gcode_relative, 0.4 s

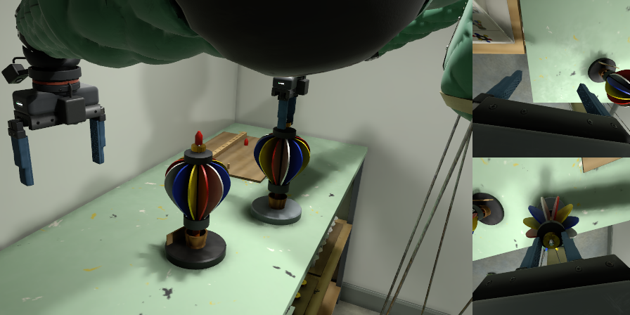R 519 45 263, 0 0 -100, 16 -99 0, 40. L 579 620 291, 0 0 -100, 0 -100 0, 110. Base. Camera 14 948 547, 55 -76 -35, -80 -60 6

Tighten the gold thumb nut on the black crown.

T1 G91 G1 X0.8 Y-0.8 Z1.3 A-0.1 B0.4 C46.3 S39.9
